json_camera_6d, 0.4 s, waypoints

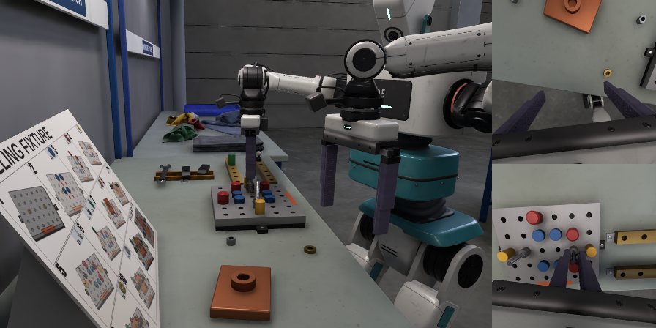R 13 25 1065, -1 97 25, 7 -25 97, 19. L 186 84 672, -2 97 25, -43 -23 87, 128. Base. Camera 372, 2 -97 -25
{"right": {"position": [0.013, 0.025, 1.065], "rotation": [-0.998, -0.031, 0.064, 0.069, -0.245, 0.967], "gripper": 0.019}, "left": {"position": [0.186, 0.084, 0.672], "rotation": [-0.901, 0.093, -0.423, -0.433, -0.229, 0.872], "gripper": 0.128}, "base": [0.000, 0.000, 0.000]}

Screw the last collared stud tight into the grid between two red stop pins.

{"right": {"position": [0.012, 0.026, 1.065], "rotation": [-0.635, 0.181, -0.751, -0.772, -0.167, 0.613], "gripper": 0.019}, "left": {"position": [0.186, 0.084, 0.672], "rotation": [-0.901, 0.093, -0.423, -0.433, -0.229, 0.872], "gripper": 0.128}, "base": [0.000, 0.000, 0.000]}
